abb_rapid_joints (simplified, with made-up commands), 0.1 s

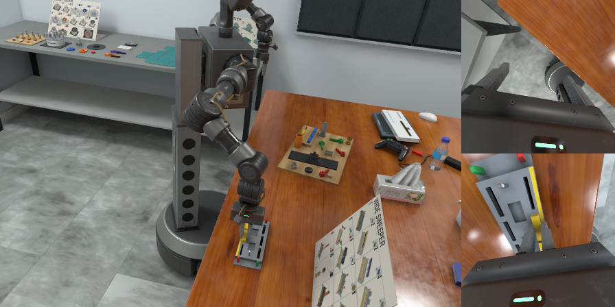R joints 85 129 -119 94 -57 1 -10, -8 -713 30, 0 0 -100, -90 43 0, 13. L joints -33 127 9 120 -50 13 139, 401 477 192, 0 0 -100, 0 -100 0, 110. Torso joints 702. Base. Camera -354 -1650 975, 23 82 -53, 97 -23 7
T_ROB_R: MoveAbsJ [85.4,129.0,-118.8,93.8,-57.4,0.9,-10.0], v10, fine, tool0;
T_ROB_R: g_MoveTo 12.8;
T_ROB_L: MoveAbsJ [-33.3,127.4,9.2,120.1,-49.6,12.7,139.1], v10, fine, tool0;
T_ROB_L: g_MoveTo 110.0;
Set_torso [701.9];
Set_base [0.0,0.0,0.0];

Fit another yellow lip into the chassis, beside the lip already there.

T_ROB_R: MoveAbsJ [85.5,129.0,-119.0,93.8,-57.3,0.8,-10.1], v10, fine, tool0;
T_ROB_R: g_MoveTo 27.8;
